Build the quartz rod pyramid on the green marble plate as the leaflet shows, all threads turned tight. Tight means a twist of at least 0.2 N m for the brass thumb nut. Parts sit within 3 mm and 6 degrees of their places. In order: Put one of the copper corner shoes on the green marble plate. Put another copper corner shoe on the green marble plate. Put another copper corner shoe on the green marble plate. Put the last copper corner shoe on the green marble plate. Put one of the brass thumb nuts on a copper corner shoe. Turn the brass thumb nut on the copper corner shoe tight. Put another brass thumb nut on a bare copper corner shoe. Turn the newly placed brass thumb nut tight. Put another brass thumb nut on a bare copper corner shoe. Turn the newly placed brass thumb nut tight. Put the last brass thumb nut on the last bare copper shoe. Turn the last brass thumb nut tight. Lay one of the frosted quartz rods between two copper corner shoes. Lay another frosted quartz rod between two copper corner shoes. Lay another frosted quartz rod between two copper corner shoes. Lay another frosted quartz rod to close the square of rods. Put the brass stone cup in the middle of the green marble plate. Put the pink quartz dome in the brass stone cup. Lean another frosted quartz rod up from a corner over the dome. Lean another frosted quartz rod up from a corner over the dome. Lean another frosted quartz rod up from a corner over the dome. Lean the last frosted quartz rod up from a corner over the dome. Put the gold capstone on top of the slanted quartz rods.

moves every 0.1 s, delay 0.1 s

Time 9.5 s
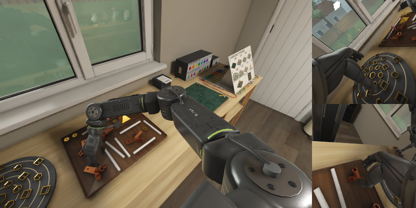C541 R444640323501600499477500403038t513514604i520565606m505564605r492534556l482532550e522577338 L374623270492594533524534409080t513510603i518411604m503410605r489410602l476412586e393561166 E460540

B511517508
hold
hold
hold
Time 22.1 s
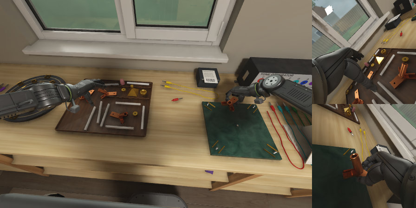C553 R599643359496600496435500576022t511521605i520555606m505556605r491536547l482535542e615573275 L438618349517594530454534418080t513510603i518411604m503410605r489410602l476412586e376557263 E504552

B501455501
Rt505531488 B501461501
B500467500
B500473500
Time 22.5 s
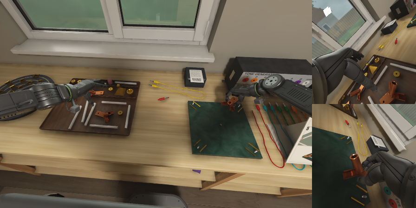C553 R599643359495600496435500576022t511520605i520555605m505556605r491536547l482535542e614573276 L438618349517594530454534418080t513510603i518411604m503410605r489410602l476412586e376557263 E504552

B500479500
B500486500
hold
hold
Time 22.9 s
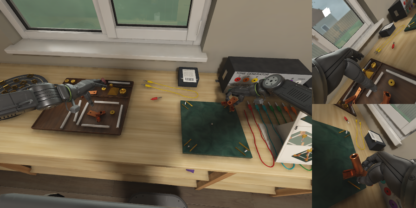C553 R599643359495600496435500576022t511520605i520555605m505555605r491536547l482535542e614573276 L438618349517594530454534418080t513510603i518411604m503410605r489410602l476412586e376557263 E504552

hold
hold
hold
hold
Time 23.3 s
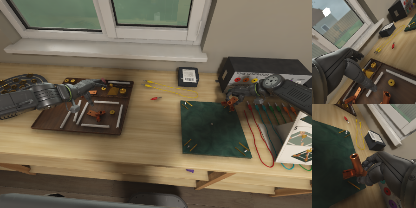C553 R599643359496600496435501576022t511520605i520555606m505555605r491536547l482535542e616573275 L438618349517594530454534418080t513510603i518411604m503410605r489410602l476412586e377557263 E504552

R501502497
R500505496
R500509494501500500500
R500511494
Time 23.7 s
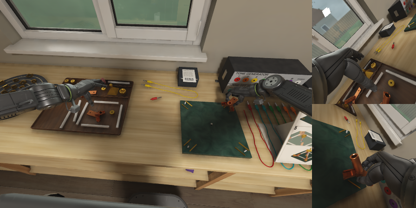C553 R599644359496600496435501576022t511520605i520555606m505555605r491536547l482535542e615573275 L438618349517594530454534418080t513510603i518411604m503410605r489410602l476412586e377557263 E504552

R500510494
R500507495
hold
R500501498
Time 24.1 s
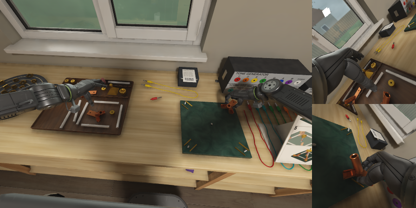C553 R599647357496600496435500576022t511520605i520555606m505555605r491536547l482535542e615575274 L438618349517594530454534418080t513510603i518411604m503410605r489410602l476412586e377557263 E504552

hold
Rt506531488m500487495
hold
hold
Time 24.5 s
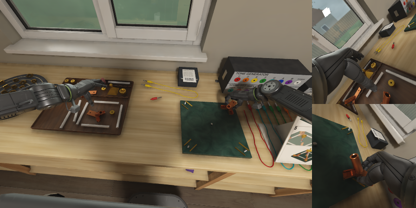C553 R600648357496600496435500576022t512520605i520555606m505555605r491536547l482535542e615576274 L438618349517594530454534418080t513510603i518411604m503410605r489410602l476412586e377557263 E504552

R497498499500502500500
R495498499500503500500
hold
R497499499500502499500
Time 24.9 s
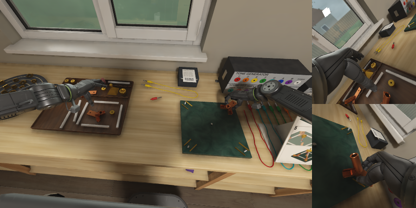C553 R599648357496600496436500577022t513520605i520555606m505555605r491536547l482535542e615575274 L438618349517594530454534418080t513510603i518411604m503410605r489410602l476412586e377557263 E504552

R499500499
R499501499
R499504499
R499507499
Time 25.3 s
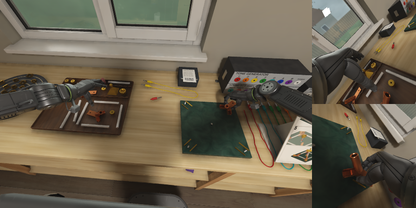C553 R599648357496600496438500578022t513520605i520555606m505555605r491536547l482535542e616575274 L438618349517594530454534418080t513510603i518411604m503410605r489410602l476412586e377557263 E504552

R500509499
R500509499
R500507498
hold
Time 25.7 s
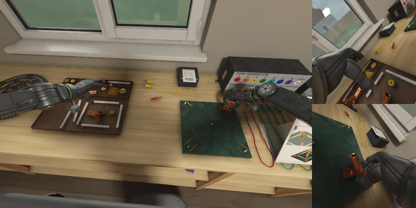C553 R598651357496600496438501578022t513520605i520555606m505555605r491536547l482535542e615577275 L438618349517594530454534418080t513510603i518411604m503410605r489410602l476412586e377557263 E504552

hold
hold
hold
R500499499t502524492i498487495m499491496
